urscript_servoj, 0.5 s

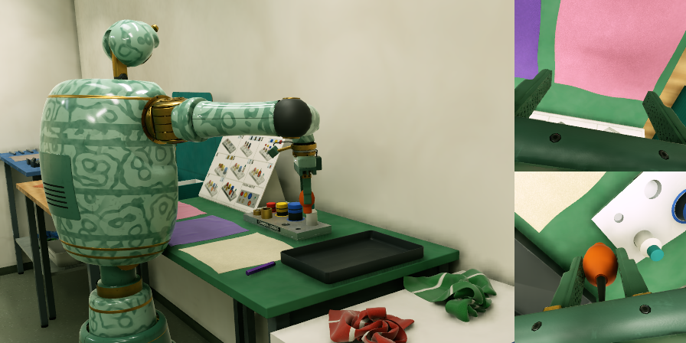R joints 102 77 -103 120 -124 99 -127, 393 -366 971, 1 0 -100, 64 77 0, 38. L joints 119 59 -113 135 123 -95 89, 351 232 1015, 1 0 -100, 22 97 0, 110. Torso joints 337. Base. Camera -801 -1448 1336, 67 72 -17, 72 -69 -5
servoj([1.7760, 1.3353, -1.7914, 2.0872, -2.1607, 1.7304, -2.2204]) # right
rq_move(168) # right
servoj([2.0759, 1.0322, -1.9749, 2.3562, 2.1421, -1.6500, 1.5496]) # left
rq_move(0) # left
set_torso([0.337])
set_base([0.000, 0.000, 0.0000])

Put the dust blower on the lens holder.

servoj([1.7854, 1.1042, -1.8404, 2.1291, -2.1375, 1.6636, -2.1566]) # right
rq_move(179) # right
servoj([2.0763, 1.0321, -1.9749, 2.3571, 2.1419, -1.6499, 1.5505]) # left
